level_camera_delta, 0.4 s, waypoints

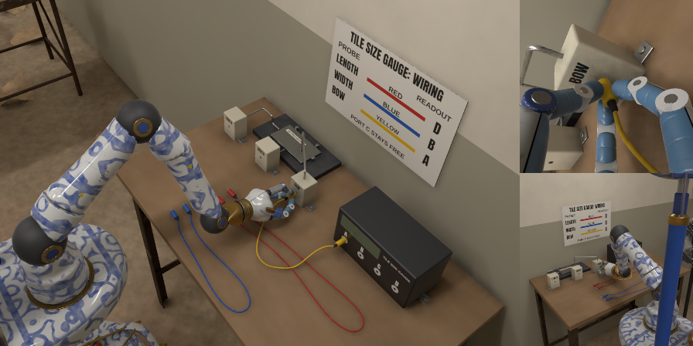R 95 1119 948, 78 29 56, -25 96 -16, 9, tips 0 -11 145, 12 8 146, -10 6 145. Base. Camera 1166, 1 73 68, 100 -1 0

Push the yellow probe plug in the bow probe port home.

R509500507500500500491t500516491i478485484m521488485
